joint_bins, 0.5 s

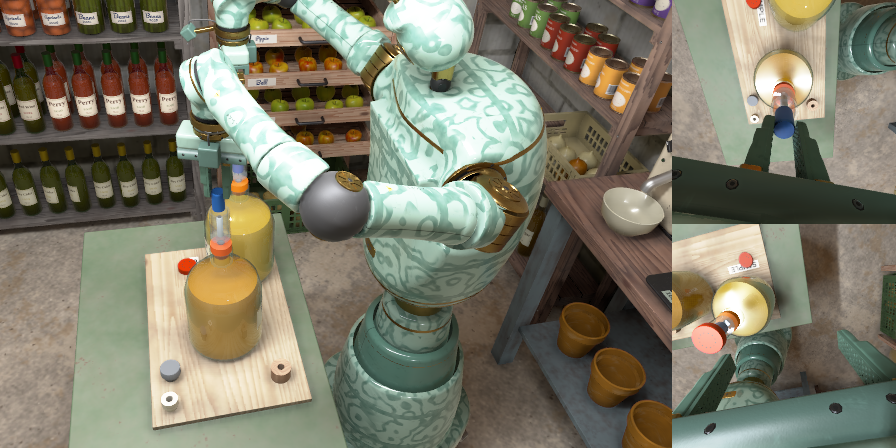R joints 128 55 -94 113 -111 128 -165, 402 -253 414, 0 0 -100, 0 -100 0, 110. L joints 118 17 -89 84 153 -123 2, 477 53 408, -1 0 -100, -94 34 1, 21. Torso joints 332. Base. Camera 557 887 1068, -26 -71 -66, -96 27 8

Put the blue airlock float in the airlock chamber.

128 128 128 128 128 128 128 255 118 131 128 137 115 136 128 36 128 128 128 128
